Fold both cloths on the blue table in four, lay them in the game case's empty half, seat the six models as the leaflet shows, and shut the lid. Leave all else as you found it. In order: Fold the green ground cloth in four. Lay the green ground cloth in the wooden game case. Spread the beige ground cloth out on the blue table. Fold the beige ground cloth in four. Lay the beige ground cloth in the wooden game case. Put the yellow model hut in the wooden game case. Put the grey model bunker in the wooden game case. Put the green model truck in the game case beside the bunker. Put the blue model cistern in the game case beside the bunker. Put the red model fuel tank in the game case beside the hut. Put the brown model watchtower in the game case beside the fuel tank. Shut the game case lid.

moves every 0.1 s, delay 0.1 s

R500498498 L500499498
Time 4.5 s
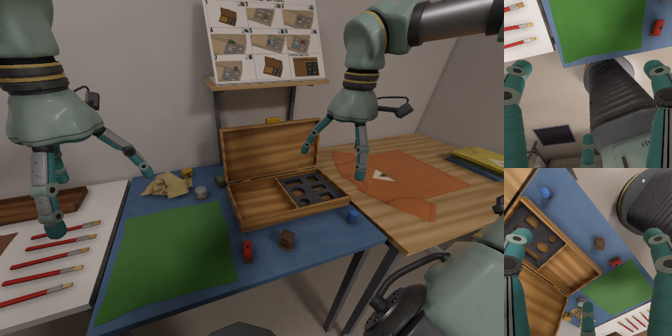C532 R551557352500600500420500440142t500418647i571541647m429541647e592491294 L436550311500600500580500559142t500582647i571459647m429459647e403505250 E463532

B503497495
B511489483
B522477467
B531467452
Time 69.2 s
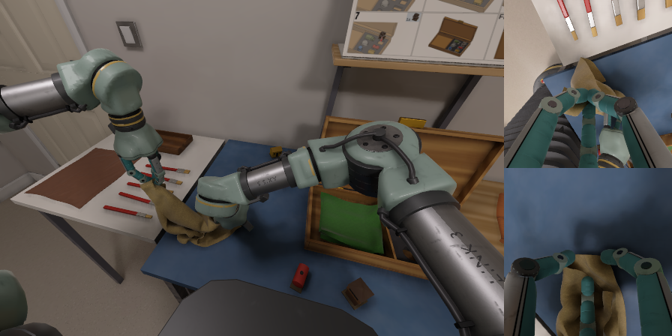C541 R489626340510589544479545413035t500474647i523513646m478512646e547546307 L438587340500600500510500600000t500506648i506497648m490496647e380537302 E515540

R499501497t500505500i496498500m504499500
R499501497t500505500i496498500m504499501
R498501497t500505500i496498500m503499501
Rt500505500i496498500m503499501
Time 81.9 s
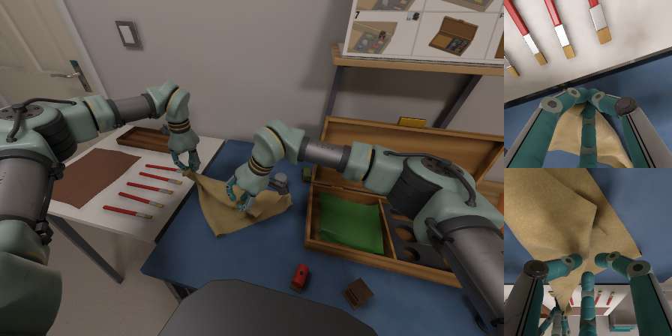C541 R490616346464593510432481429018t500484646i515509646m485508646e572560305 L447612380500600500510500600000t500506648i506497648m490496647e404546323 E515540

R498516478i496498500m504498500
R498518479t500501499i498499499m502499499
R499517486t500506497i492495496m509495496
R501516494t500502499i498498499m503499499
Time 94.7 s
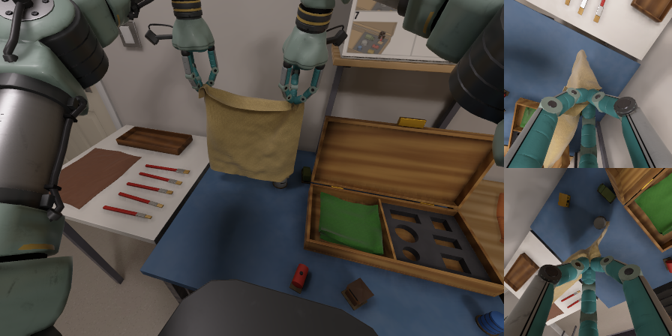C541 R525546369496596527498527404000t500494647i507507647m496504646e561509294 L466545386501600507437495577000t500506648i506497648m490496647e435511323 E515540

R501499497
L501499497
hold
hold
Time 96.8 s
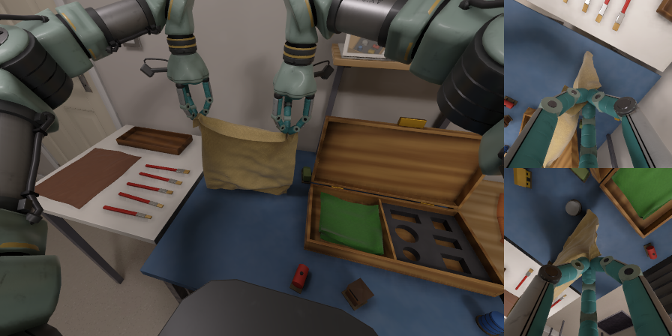C541 R521563356499600505499505400000t500494647i507507647m496504646e563514296 L461563373500600501436499577000t500506648i506497648m490496647e415521322 E515540

R487550448 L487549448
R487550447 L487550447
R487549448 L487550447
R487549448 L487550447
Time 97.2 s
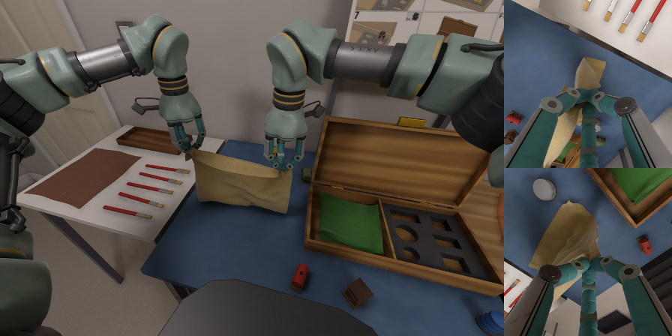C541 R516581339500600502499502400000t500494647i507507647m496504646e575524298 L456581356500600501436499577000t500506648i506497648m490496647e397535317 E515540

R487550447499500501500 L487549448
R486550447 L487549448
R486550447 L487549448
R487548448499500500500 L487548448499500500500
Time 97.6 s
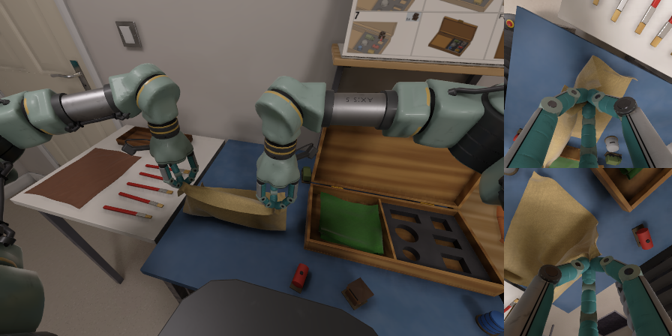C541 R512595325500600501499501400000t500494647i507507647m496504646e578531300 L452595342500600501436499577000t500506648i506497648m490496647e389543312 E515540

R487546450 L487546449
R488541452 L487541452498500500500
R489536455 L489535455
R491530462 L491529462498500500500
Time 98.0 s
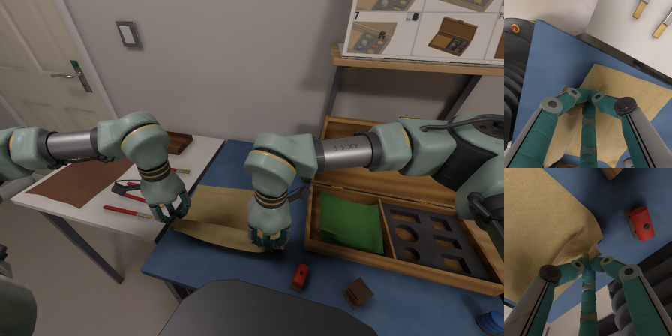C541 R508611309500600501499501400000t500494647i507507647m496504646e577542303 L448610326500600500436500577000t500506648i506497648m490496647e381552306 E515540

R493526471 L493525470
R496523483 L496523483e495508494
R499522493 L499522493501500500500
R501520501 L501520501
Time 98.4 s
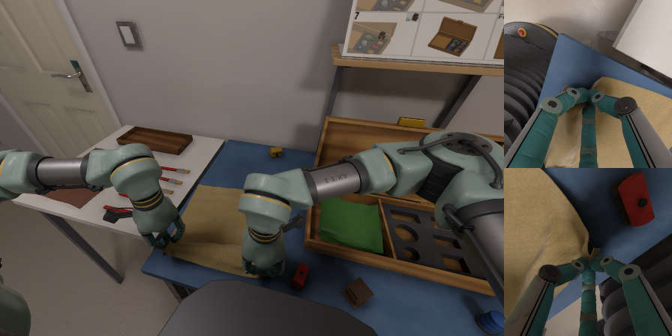C541 R505621299500600500499500400000t500494647i507507647m496504646e574551305 L445621316500600498436501577000t500506648i506497648m490496647e377557302 E515540

R503518505t500518489m519488485 L503517505t500481489i477513483m523512485
R503513505t500508493i489491491m509493491 L503513506501500500500t500492494i487507490m514507491
R502508504t500489498i506501498m491504498 L502508504t500511498i506496497m496497497
R503505500t500478500i519508500m478511500 L500504501t500521499i520488499m484489499
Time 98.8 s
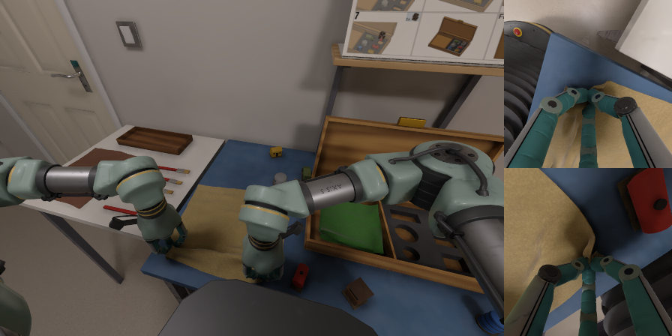C541 R505626300500600500499500400000t500494647i507507646m496504646e574553305 L446626317500600499436500577000t500506647i506497648m490496647e378558302 E515540

R503504498t500474500i522510501m475514502 L498501499t500520499i523486500m481487500
R503501496t500482501i518509502 L497500497t500522500i519489501
R503499495t500489501m490506501 L497499496t500516500i509495501m492495501
R503499495t500495500i506503501m494504501 L497499495t500513500i502498500m498499500
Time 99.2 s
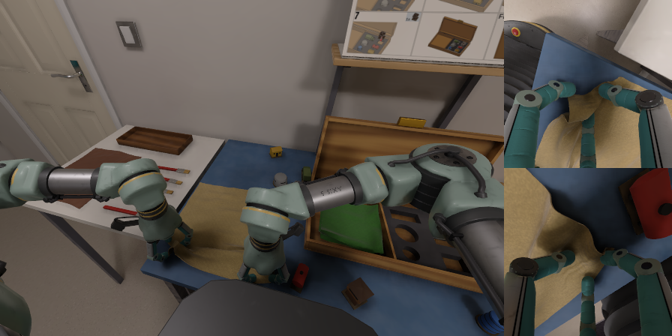C541 R506628301500600500499500400041t500470646i524514646m476514646e574554305 L445627318500600500436500577041t500527645i525486646m474485646e378559302 E515540

R503499495t500496500i505502501 L497499495t500505500
R504500495m496503501 L497499495t500496499i494503498m506503498
R504500494t500504499i496498499m504498499 L497498496t500486498i486508495m514508495
R503500494t500512497i488493496m512493496 L496498496t500481495i480512491m520511491
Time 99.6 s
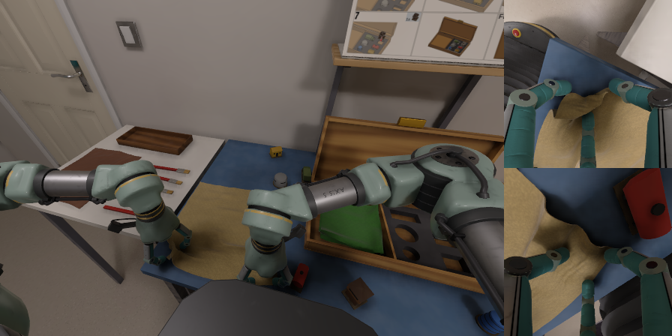C541 R506627299500600500499500400050t500465646i528516646m472516646e575554304 L444627317500600500436500577050t500537645i527484646m473484646e377559301 E515540

R503500494t500518495i481489492m520489492 L496498496t500485496
R503499494i483490493m518490493 L496498496t500492498i492505497m508505497
R503498495t500507499i492495498m508495498 L497499496t500499502i501500503m499500503
R502498496t500501502i500500503m499500503 Lt500503503i505497505m495497505
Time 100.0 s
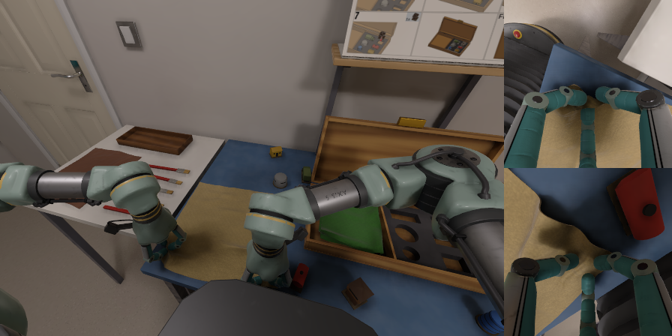C541 R507628298500600500499500400015t500481642i512507640m488507640e576555304 L443627316500600500436500577010t500519641i509495638m491495638e375559299 E515540

Rt500488505i516509508m483509508 L499499497t500503503i505497505m495497505
Rt500486504i518510506m482510506
Lm498499502
Rt500493501i509505501m492505501 Lt500505502i509494503m491495503
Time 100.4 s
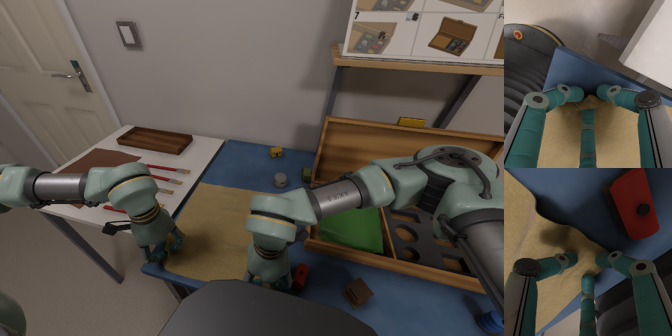C541 R508628297500600500499500400032t500474646i519511645m480511645e576555304 L442627315500600500436500577020t500522645i514492644m486492644e375559298 E515540

Ri506504501m494503501 Lt500510501i514492502m487492502
Ri505503501m495503501
Ri504503501
Rt500499500 L501498500i503498500
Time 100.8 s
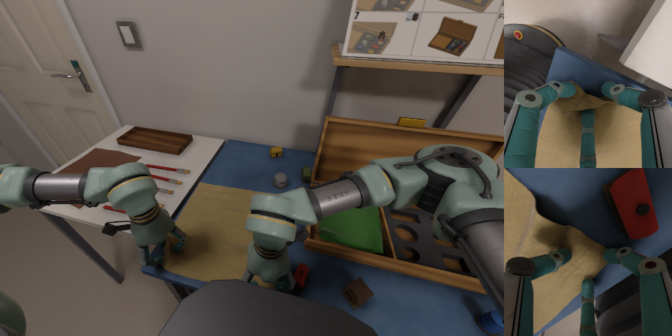C541 R508627297500600500499500400047t500468647i527516646m473515646e576554304 L442627315500600500436500577042t500530646i525486646m475486646e375559298 E515540

Rm497502501
Rt500501500
Rt500501500
hold
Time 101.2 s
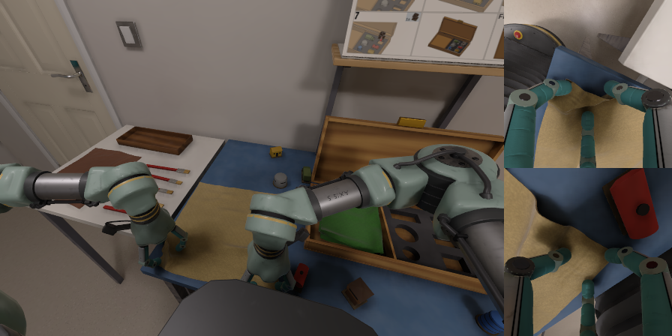C541 R508627297500600500499500400049t500468647i528517646m472516646e576554304 L442627315500600500436500577048t500532646i528484646m472484646e375559298 E515540

Ri503501501
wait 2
R501496498m498501501 L500495499
R501491499500501500500t500499500i503501501m497502501 L500491500t500501500i501500500m499500500
R501484504500504500500m497502501 L501486504500502500500
R501480511500510501500i499500500m500499500 L503482509501505500500
R501480523500519501500i498499499 L506481520501510499500
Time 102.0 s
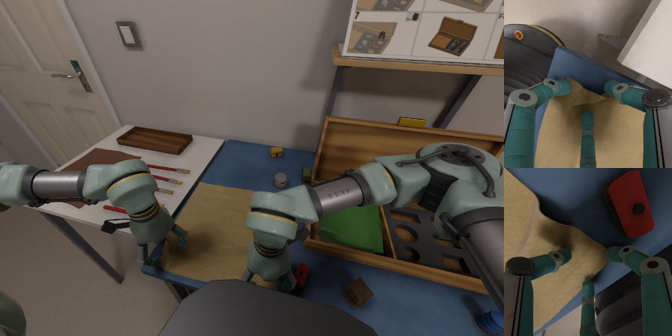C541 R508625298500600500497500400053t500467647i531518647m469518647e577552304 L442625316500600500437500578049t500532646i528484646m472484646e375557299 E515540

R502483533500528502500m502499499 L509482530500515499500
R502488543500536502500 L513486543500521499500
R502493549500540502500 L515490552500524498500
R502496549500541502500e499506500 L515493553500525498500e523492526
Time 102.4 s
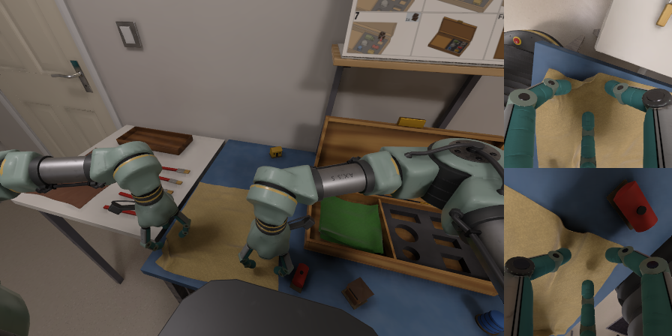C540 R508620307499600500472500404050t500467647i529517646m471517647e578551304 L444620324501600500448501585049t500533646i528484646m472484646e378556302 E515540

R502497545500538501500e497510501 L513495549500523498500e522491523
R502497535500531501500 L510496537501518499500e519494519
R502498525500522501500 L507497526501513499500e515498514
R501497515501513501500 L505497515e510499509
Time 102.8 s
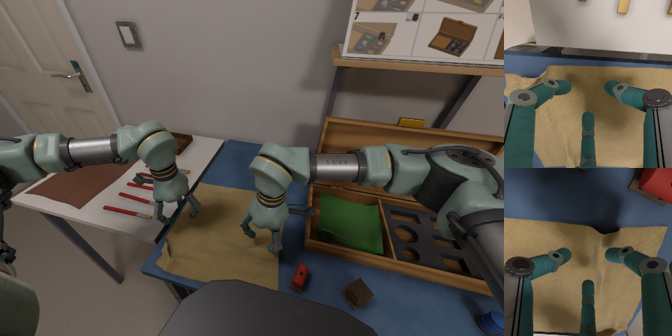C541 R508620321497600500435498424050t500467647i529517646m471517646e578554303 L448619340503600499471502596049t500533646i528484646m472484646e384553309 E515540

hold
hold
hold
hold
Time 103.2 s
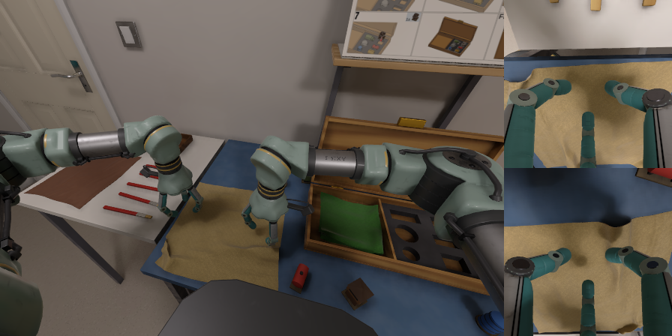C541 R508619325497600501427498432050t500467647i529517646m471517646e577555304 L450619344503600499477502597049t500533646i528484646m472484646e386553311 E515540

R501499499500500500500
hold
R502500499 L500500498
R503501500500499500500 L500501498
R506504503500498500500 L499504498500498500500
R509507506500497500500 L499507498500497500500
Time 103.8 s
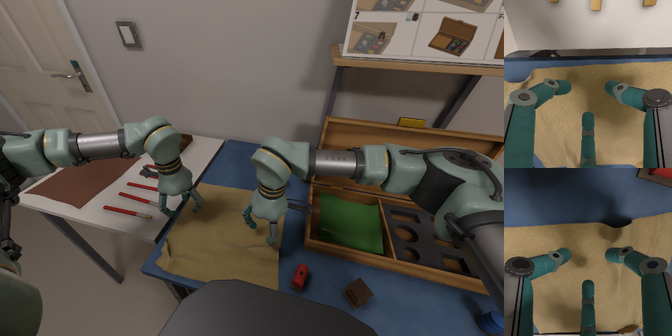C541 R509620326497600501427498432050t500467647i529517646m471517646e578555304 L450619344503600499477502597049t500533646i528484646m472484646e386553311 E515540

R512511508500496500500 L499511498500496500500
R513514508500496500500 L499514498500496500500
R512514507500496500500 L499516497500496500500
R509514505 L499515498
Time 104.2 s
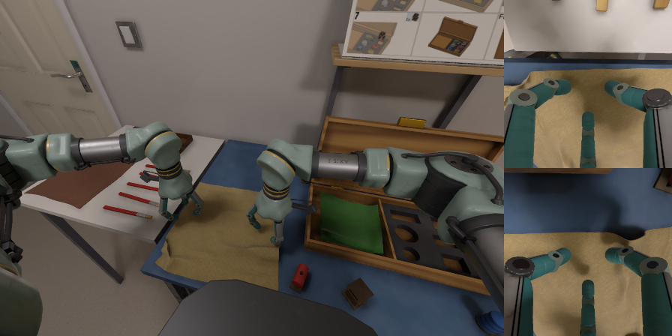C541 R512623328497600500430498429050t500467647i529517646m471517646e579557303 L449623343504600499473502596049t500533646i528484646m472484646e386555311 E515540

R506511503501498500500 L500512498500498500500
R503509501 L500508498
R502505500 L501505499
L501502499
